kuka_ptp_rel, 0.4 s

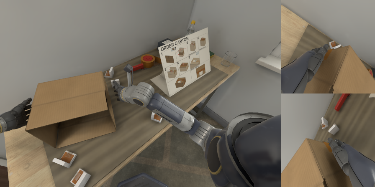R joints 40 35 -73 110 26 -62 126, 522 10 166, 33 91 -26, 67 -42 -61, 29, tips 56 104 74, 27 144 97, 4 153 102, -18 145 97, -40 123 86. L joints 76 44 -63 93 78 -69 70, 533 261 167, 26 -93 -26, -71 -36 61, 28, tips 56 -104 75, 27 -141 100, 4 -153 102, -17 -145 98, -40 -123 85. Torso joints 563. Base. Head -20 50. Camera 106 -25 620, 60 -22 -77, -34 -94 0

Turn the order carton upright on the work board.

R: PTP_REL {A1 18.95, A2 -15.33, A3 -17.46, A4 1.86, A5 -16.26, A6 18.54, A7 -11.46}
R: GRIP(30.0)
L: PTP_REL {A1 9.25, A2 -14.10, A3 -1.30, A4 2.41, A5 2.56, A6 6.36, A7 -22.17}
L: GRIP(28.7)
